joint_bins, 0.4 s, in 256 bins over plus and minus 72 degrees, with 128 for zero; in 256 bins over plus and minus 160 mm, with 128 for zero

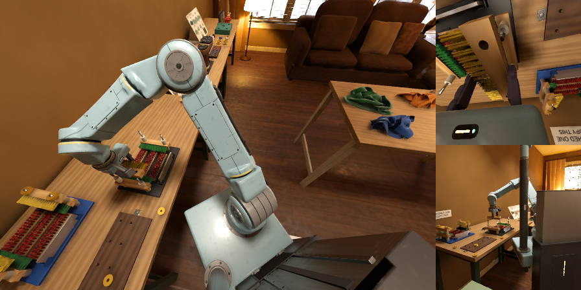R joints -5 41 64 107 -62 71 17, 374 353 968, 0 0 -100, -77 63 -1, 56. Torso joints 487. Camera 4 150 1465, 52 -28 -81, -47 -88 0

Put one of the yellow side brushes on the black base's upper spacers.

123 131 125 127 126 126 132 165 128
